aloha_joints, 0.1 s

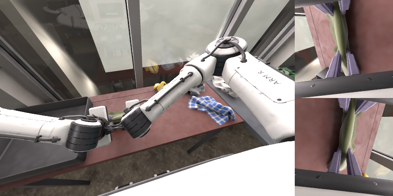R joints 93 13 -110 124 48 -88 28, 420 -20 841, 59 0 -81, 81 0 59, 16. L joints 93 29 -113 135 42 -86 24, 419 99 842, 59 0 -80, -80 0 -59, 16. Torso joints 311. Base. Head -14 49. Camera 146 -19 1277, 64 -16 -75, -25 -97 0
[1.631, 0.514, -1.977, 2.351, 0.729, -1.493, 0.411, 0.12, 1.623, 0.226, -1.924, 2.168, 0.837, -1.532, 0.489, 0.13, 0.311, 0.000, 0.000, 0.000, -0.248, 0.851]

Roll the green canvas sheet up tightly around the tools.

[1.587, 0.473, -2.039, 2.390, 0.566, -1.585, 0.505, 0.08, 1.601, 0.175, -1.983, 2.201, 0.719, -1.615, 0.583, 0.09, 0.311, 0.000, 0.000, 0.000, -0.249, 0.850]
